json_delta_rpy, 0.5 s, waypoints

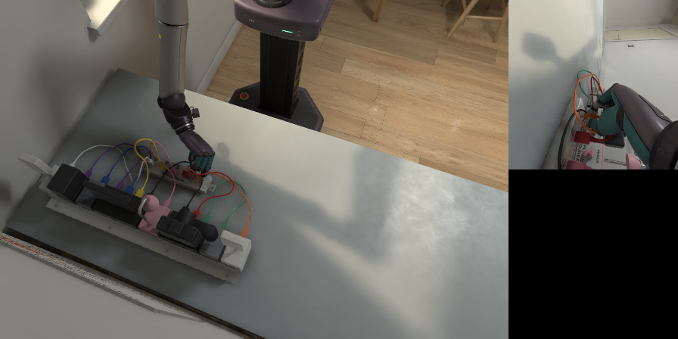R 635 -14 832, 76 10 -65, -1 99 15, 0, tips 13 36 124, 18 56 127, 7 46 63, -10 43 55, -22 42 51. Base. Camera 969 316 1797, -39 -17 -90, -37 93 -1

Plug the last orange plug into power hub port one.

{"arm": {"position": {"x": -1.6, "y": -3.4, "z": -4.3}, "rotation": {"roll": 5.4, "pitch": -2.5, "yaw": -0.2}, "thumb": {"thumb_x": 2.7, "thumb_y": 15.3, "thumb_z": -4.9}, "index": {"index_x": 0.8, "index_y": -17.0, "index_z": -6.3}, "middle": {"middle_x": 0.0, "middle_y": 0.0, "middle_z": -0.6}, "ring": {"ring_x": -0.1, "ring_y": 0.3, "ring_z": -0.2}, "little": {"little_x": 0.4, "little_y": 0.0, "little_z": 0.0}}, "base": {"forward": 0.2, "left": 0.1, "turn_left": 0.0}}
